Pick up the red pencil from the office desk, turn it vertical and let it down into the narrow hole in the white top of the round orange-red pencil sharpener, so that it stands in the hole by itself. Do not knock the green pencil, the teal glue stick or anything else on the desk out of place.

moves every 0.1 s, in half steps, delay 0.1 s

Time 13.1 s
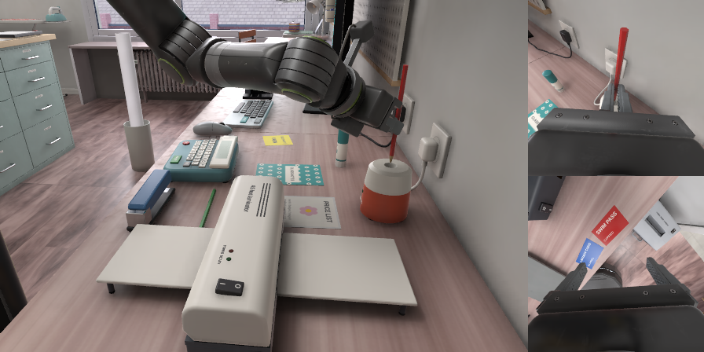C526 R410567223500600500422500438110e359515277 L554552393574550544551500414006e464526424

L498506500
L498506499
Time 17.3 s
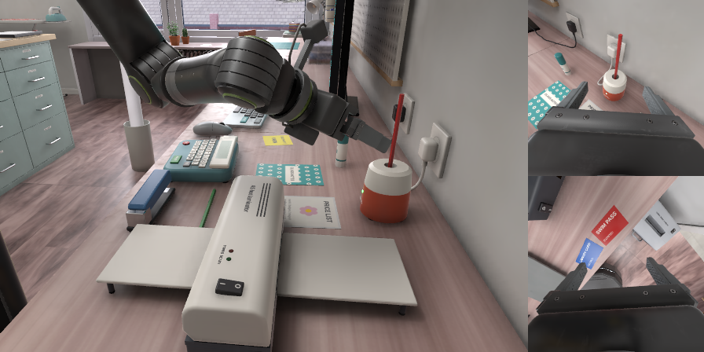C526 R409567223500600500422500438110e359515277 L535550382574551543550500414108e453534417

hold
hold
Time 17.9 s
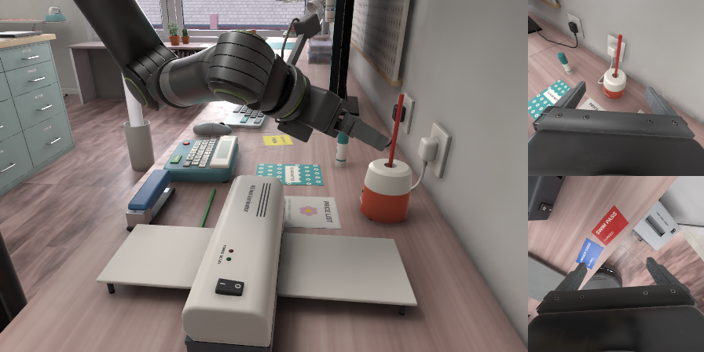C526 R410567223500600500422500438110e359515277 L534549381574551544551500414110e451535416

hold
hold
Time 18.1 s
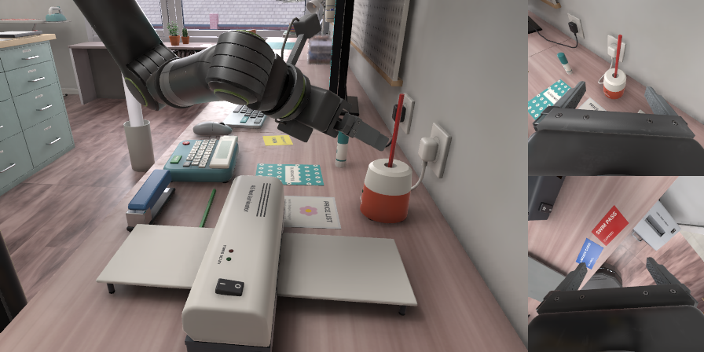C526 R410567223500600500422500438110e359515277 L534549381574551544551500414110e451535416

hold
hold
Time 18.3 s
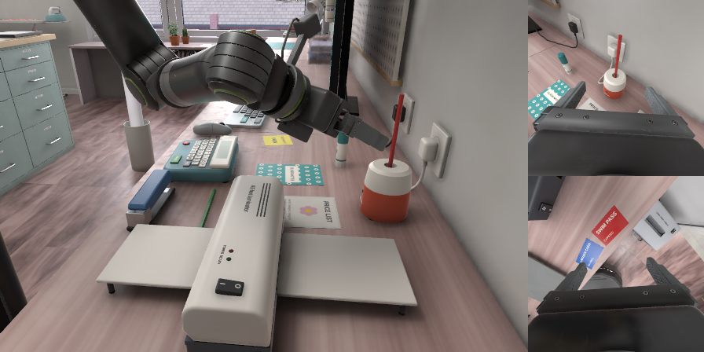C526 R410567223500600500422500438110e359515277 L534549381574551544551500414110e451535416

done
